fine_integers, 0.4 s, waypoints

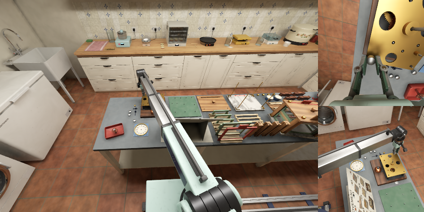R 930 283 111, 0 0 -100, -96 -27 0, 23. Base. Head -2 48. Camera 34 167 900, 67 -3 -74, -4 -100 0
92971,28312,11091,25031,-18955,-3,2293,0,0,0,-430,8313

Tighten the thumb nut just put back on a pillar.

92934,28266,11046,11745,-29123,-15,37,0,-70,-1,-428,8313
